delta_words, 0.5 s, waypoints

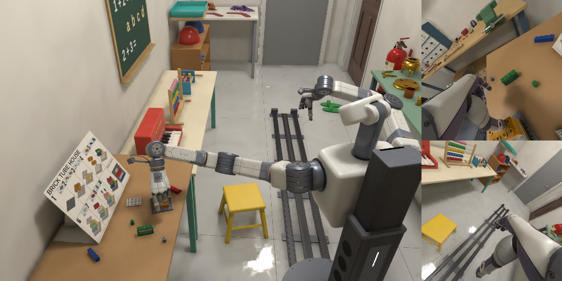R 462 841 1481, 0 100 0, -18 0 98, 96, tips 15 -12 123, 21 106 124, 4 106 125, -13 107 122, -28 104 102. L -242 987 1009, -1 100 -1, -20 1 98, 52, tips 15 0 124, 15 -91 125, 6 -43 74, -10 -40 66, -22 -39 59. Base. Camera 1076, -1 56 83, 100 2 0

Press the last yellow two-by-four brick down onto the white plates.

R left 4 down 1 away 1 tipaway 0 L left 1 up 3 away 3 tipnear 2 tipright 1 close 9t500492502i499500500m500500500r500500500l501500499 B500500500
